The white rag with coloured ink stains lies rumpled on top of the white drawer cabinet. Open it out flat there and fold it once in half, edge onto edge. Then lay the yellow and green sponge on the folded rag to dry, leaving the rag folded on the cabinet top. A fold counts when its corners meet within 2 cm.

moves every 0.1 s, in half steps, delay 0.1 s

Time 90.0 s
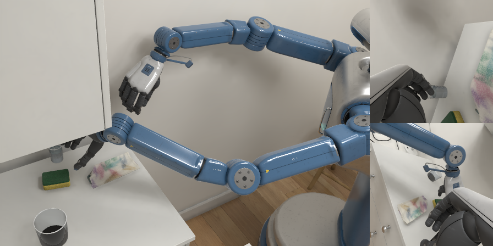C539 R472750586477597512453500412030t521540676i530592678m506592678r482593673l461596655e590708664 L416776541441579482536506407084t521486677i530381678m506380677r482380673l461377655e563760507

hold
R506496501
hold
L504496501
L499502496499502504500
L492510488496504510500
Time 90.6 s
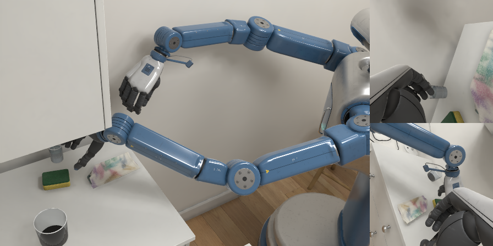C539 R472750586477597512453500412030t521540676i530592678m506592678r482593673l461596655e590708665 L416776541441579482536506407084t521486677i530381678m506380677r482380673l461377655e564760507

L482522477491506517500
L473532471488508522500
L469540466490508523500
L471540471490508521500
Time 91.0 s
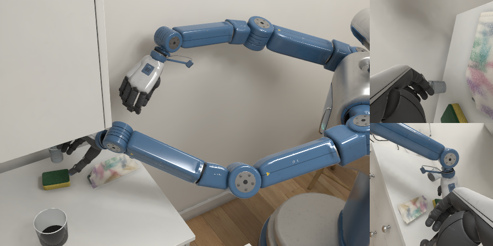C539 R472750586477597512453500412030t521540676i530592678m506592678r482593673l461596655e590708665 L411780537432571481532505405084t521486677i530381678m506380677r482380673l461377655e565764506

L479542478493506517500
L486538489496504511500
L491534494
L494528499
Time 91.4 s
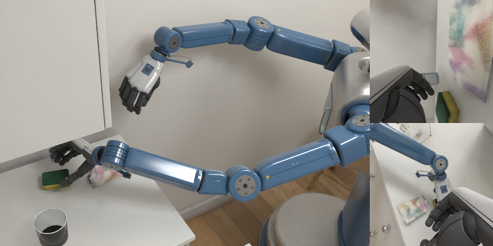C539 R472750586477597512453500412030t521540676i530592678m506592678r482593673l461596655e590708665 L405789532424562482526504404084t521486677i529381678m506380677r482380673l461377655e565768507

L498520500
L502510500
L504502503
hold
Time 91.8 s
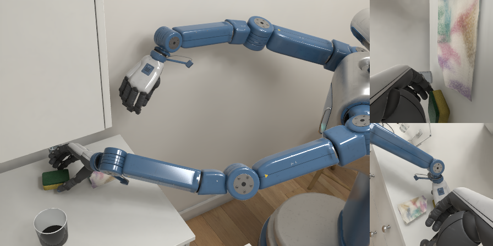C539 R472750586477597512453500412030t521540676i530592678m506592678r482593673l461596655e590708665 L403795531423561482526504404084t521486677i529381678m506380677r482380673l461377655e565768509

hold
L506494501t500496500i500502500m500502500r500502500l500501500
Lt500494500i500505500m500505500r500505500l500504500
Lt500494500
Lt500495500i500505500m500505500r500505500l500504500
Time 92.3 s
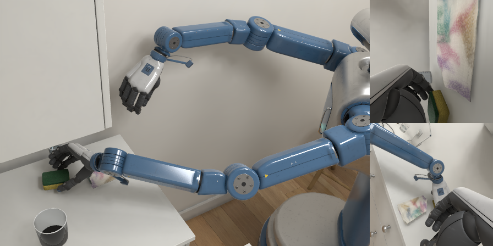C539 R472750586477597512453500412030t521540676i530592678m506592678r482593673l461596655e590708665 L403795531423561482526504404079t521483677i529383678m506383678r482382673l461379655e565768510

Lt500496500i500505500m500505500r500505500l500504500
Lt500497500i500505500r500505500
Lt500497500i500505500m500504500r500505500l500503500
Lt500496500i500505500m500504500r500505500l500503500
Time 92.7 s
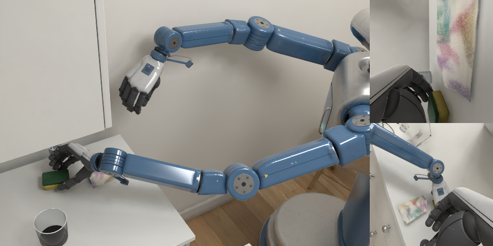C539 R472750586477597512453500412030t521540676i530592678m506592678r482593673l461596655e590708665 L403795531423561482526504404067t521478677i529390678m506389678r482389673l461384655e565768510

Li500505500m500504500r500506500l500503500
Lt500496500i500505500m500504500r500506500l500503500
Lt500496500i500506500m500504500r500506500l500504500
Lt500495500i500506500m500504501r500506500
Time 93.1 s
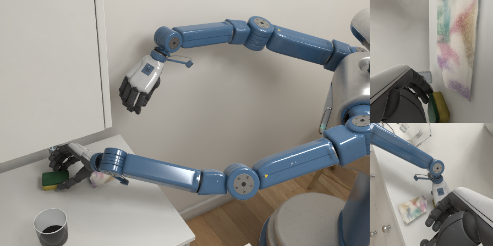C539 R472750586477597512453500412030t521540676i530592678m506592678r482593673l461596655e590708665 L403795531423561482526504404060t521475677i529395678m506394677r482396673l461388655e565768510

Lt500495500i500506500m500504501r500506500l500504500
Lt500494500i500507500m500505500r500506500l500504500
Lt500494499i500507499m500506499r500506500l500504500
Lt500493499i500508499m500506499r500506500l500504500
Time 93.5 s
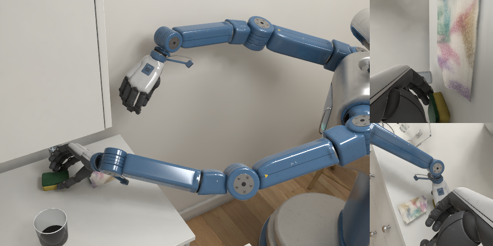C539 R472750586477597512453500412030t521540676i530592678m506592678r482593673l461596655e590708665 L403795531423561482526504404053t521473677i529399679m506398679r482404673l461393655e565768510

Lt500498499i500508499m500506499r500506500l500504500
Li500502500m500505500r500506500l500504500
Lm500505500r500506500l500505500
Lt501498500m500505500r500506500l500505500
